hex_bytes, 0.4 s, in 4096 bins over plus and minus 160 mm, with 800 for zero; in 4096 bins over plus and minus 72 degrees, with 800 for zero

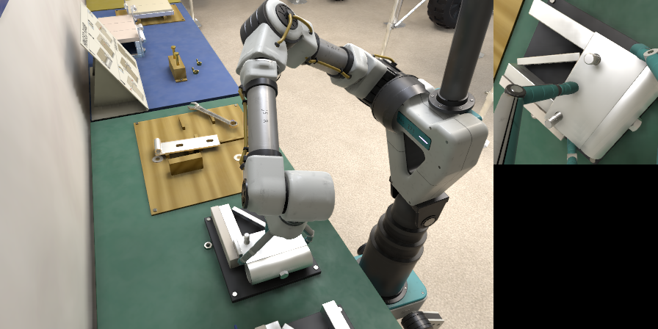R 54 663 501, -15 90 42, 30 44 -84, 108, tips 0 -2 198, 80 39 201, -80 39 202. Base. Camera 730, 0 66 75, 100 0 0

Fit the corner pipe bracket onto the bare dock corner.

80C78D71E80080080034D8005B283C82785C7EF7D985C7EF800800800
